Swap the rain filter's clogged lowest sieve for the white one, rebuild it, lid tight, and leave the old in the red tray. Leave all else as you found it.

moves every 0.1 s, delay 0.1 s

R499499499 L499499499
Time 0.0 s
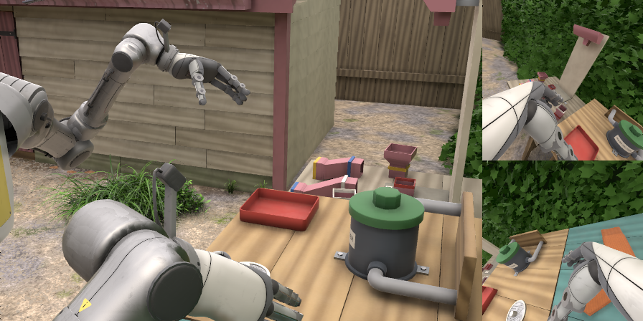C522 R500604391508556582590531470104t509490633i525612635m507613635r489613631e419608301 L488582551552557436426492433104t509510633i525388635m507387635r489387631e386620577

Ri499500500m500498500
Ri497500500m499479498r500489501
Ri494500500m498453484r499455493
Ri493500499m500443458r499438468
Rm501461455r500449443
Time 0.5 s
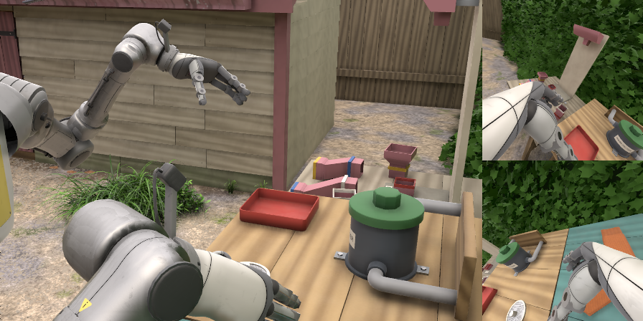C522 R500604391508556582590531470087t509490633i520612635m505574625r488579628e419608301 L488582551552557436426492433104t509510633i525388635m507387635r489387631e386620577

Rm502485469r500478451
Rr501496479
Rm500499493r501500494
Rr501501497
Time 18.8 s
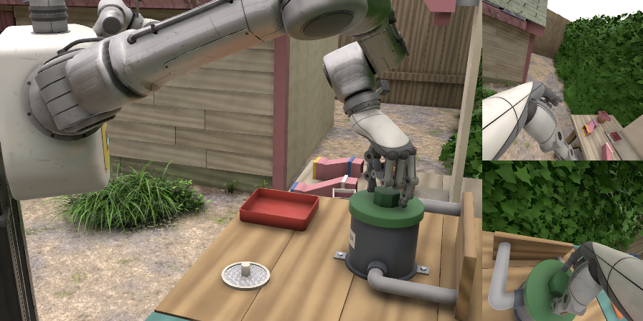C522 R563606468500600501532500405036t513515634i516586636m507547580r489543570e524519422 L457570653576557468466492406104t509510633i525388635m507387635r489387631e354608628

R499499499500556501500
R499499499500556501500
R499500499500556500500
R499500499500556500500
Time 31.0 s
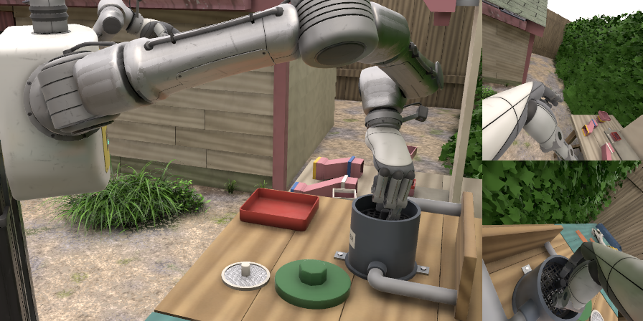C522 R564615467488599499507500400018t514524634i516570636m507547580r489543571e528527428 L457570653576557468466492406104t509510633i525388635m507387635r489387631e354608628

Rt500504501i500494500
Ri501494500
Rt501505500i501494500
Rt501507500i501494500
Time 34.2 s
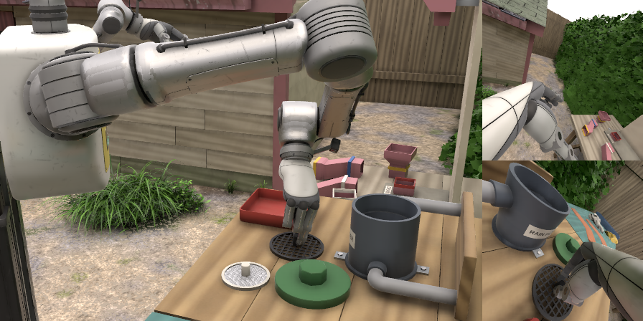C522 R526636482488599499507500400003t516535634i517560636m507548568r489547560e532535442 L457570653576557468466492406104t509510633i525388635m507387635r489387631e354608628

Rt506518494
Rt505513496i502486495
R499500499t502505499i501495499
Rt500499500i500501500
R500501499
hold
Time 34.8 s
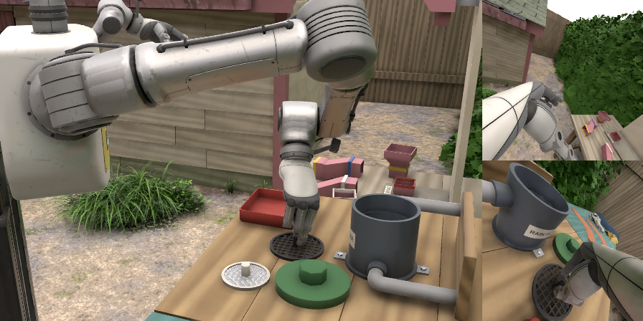C522 R526636482488599499507500400006t516533634i517562636m507548568r489547560e532535443 L457570653576557468466492406104t509510633i525388635m507387635r489387631e354608628

Rt500500499i500501500
R499497499t500498500i500503500
R499487499t499494500i499509499m500499503r500499503
R499475499t499491500i499512499m500499505r500497506
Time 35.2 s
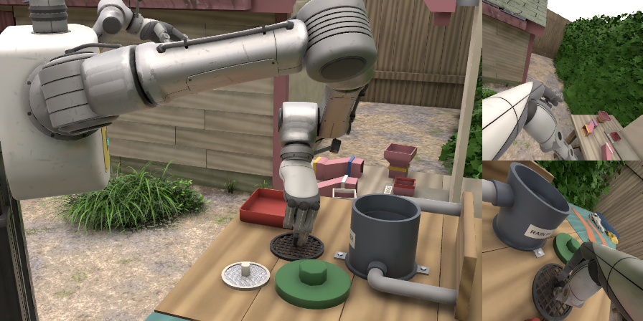C522 R526635482488599499507500400008t515532634i517564636m507548568r489547560e531534442 L457570653576557468466492406104t509510633i525388635m507387635r489387631e354608628

R500462498t498490500i499512499m500497506r500497507
R502453498t499494500m500500507r500498507
R508450496t500498500i500503500m500500505
R517454492t500501500m500501505r500500503e489473484
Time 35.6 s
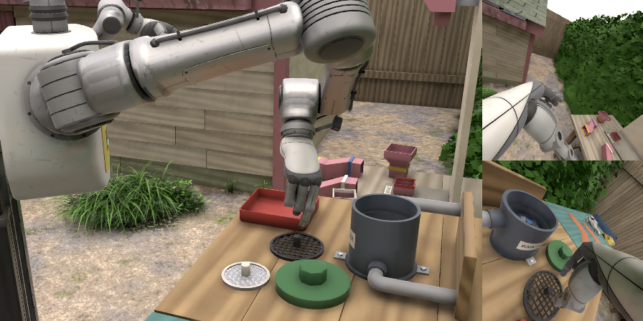C522 R527619482488599499507500400024t514522634i516577635m507546576r489543569e528523436 L456570653576557468466492406104t509510633i525388635m507387635r489387631e354608628

R529463488t500502500
R539473485t500502500
R545485482
R547494481t500501500
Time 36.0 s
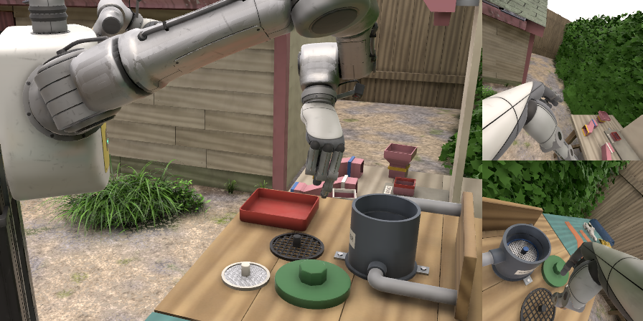C522 R543604476488599499507500400022t514523634i516577635m507547580r489543571e525517429 L457570653576557468466492406104t509510633i525388635m507387635r489387631e354608628

R547499481
R545500482
R535500486500500499500
R523500490
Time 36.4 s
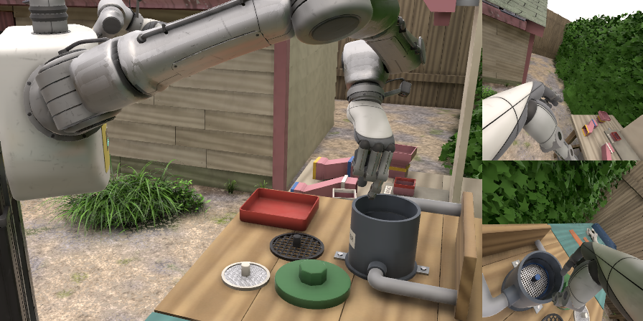C522 R559604469487599499507500400022t514524634i516577635m507547580r489543571e525520427 L457570653576557468466492406104t509510633i525388635m507387635r489387631e354608628

R511501495
hold
R500500499
hold
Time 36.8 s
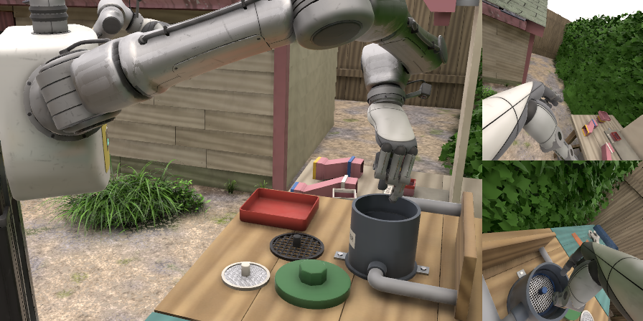C522 R564604467488599499507500400022t514524634i516577635m507547580r489543571e526521427 L456570653576557468466492406104t509510633i525388635m507387635r489387631e354608628

R499501499t500501500i500499500
R499512499t501504500i500496500e503505505
R500525499i500496500e505511507
R501533498t501504500i500495500
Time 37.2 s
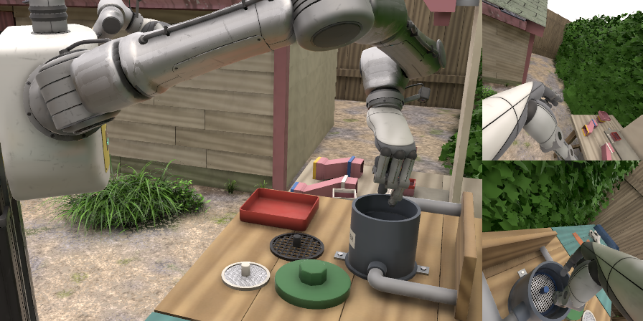C522 R564609467488599499507500400017t515527634i517574635m507547580r489543571e527523429 L456570653576557468466492406104t509510633i525388635m507387635r489387631e354608628

R500535498t501504500i500495500
R499530498i500495500
R499521498t501504500i500495500
R499510499i500495500
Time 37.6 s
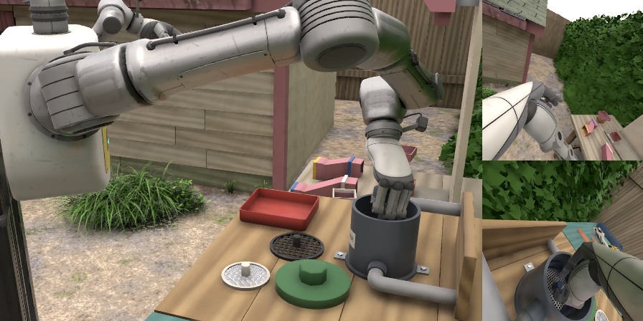C522 R564622467488599499507500400010t515531634i517568635m507547580r489543571e529530430 L457570653576557468466492406104t509510633i525388635m507387635r489387631e354608628

R499503499t500503500i500495500
Rt501504500i501495500
Ri501495500
Rt500501500i500498500
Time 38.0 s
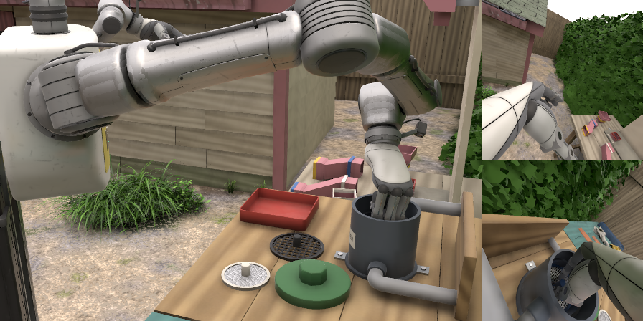C522 R564623467488599499507500400005t516534634i517564636m507547580r489543571e529530430 L456570653576557468466492406104t509510633i525388635m507387635r489387631e354608628

Rt500504499i500495498
R500498499t501509497i502491496m500500497r500500497
R500490499t501513496i502488495
R499480499t501512496m500500496r500500497
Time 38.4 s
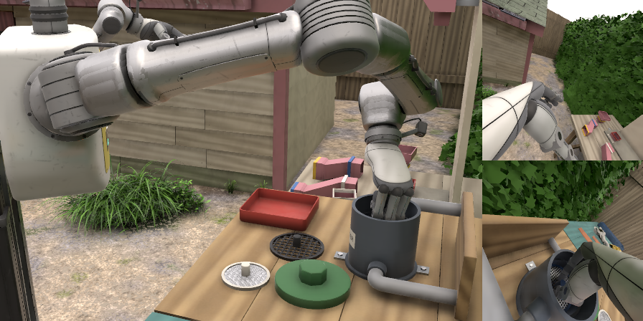C522 R564621467488599499507500400003t516535634i518562635m507547577r489543569e529530430 L457570653576557468466492406104t509510633i525388635m507387635r489387631e354608628

R498470499t501512496m500500497r500500497
R499463499t501512496i502488496m500500497r500500497
R499459499t501513496m500500497r500500497
R499460500t501514496i502487495m500500497r500501497
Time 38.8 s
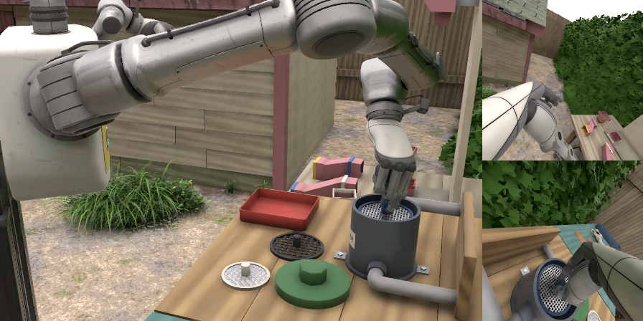C522 R564607467488599499507500400003t516536634i517562635m507547574r489543565e526522428 L456570653576557468466492406104t509510633i525388635m507387635r489387631e354608628

R497469505t501514496i502485495m500500497r500501497
R494480514t501516495i503484494m500500497r500501497e498490513
R489490531t501516495m500500497r500501498e502495527
R485497544t501516495m500501497e504500538
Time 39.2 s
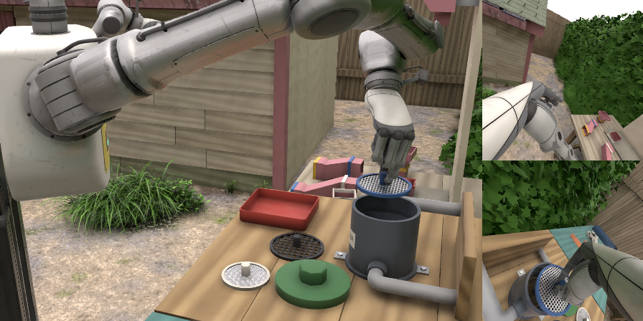C522 R562598474488599499507500400002t516536634i518561635m507547570r489545561e525517432 L456570653576557468466492406104t509510633i525388635m507387635r489387631e354608628

R483505551t501516495i502485494r500501499e505505544
R483512550t501516495r500501499e502504548
R485525542t501516495e502510545
R488537533t502516495
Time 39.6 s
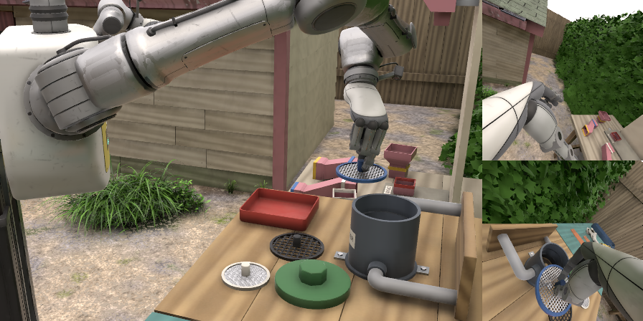C522 R556603495488599498507499400003t516536634i517561635m507548568r489546560e527519451 L457570653576557468466492406104t509510633i525388635m507387635r489387631e354608628

R492548519t502516495
R496553508t502516495
R499553501t502516495
R499548499t502516495
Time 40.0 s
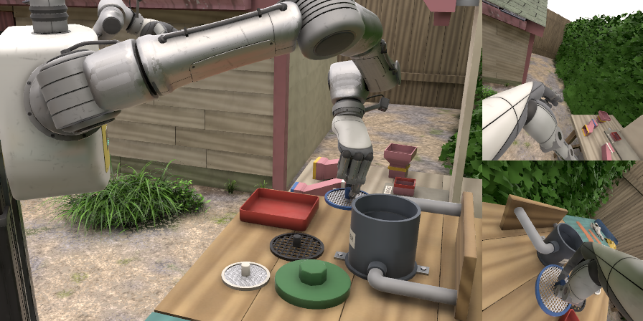C522 R554625501488599499507499400003t516536634i517561635m507548568r489546560e530533459 L457570653576557468466492406104t509510633i525388635m507387635r489387631e354608628

R499536498t502516495
R499523498t502516495
R499510499t502516495
Rt502516495
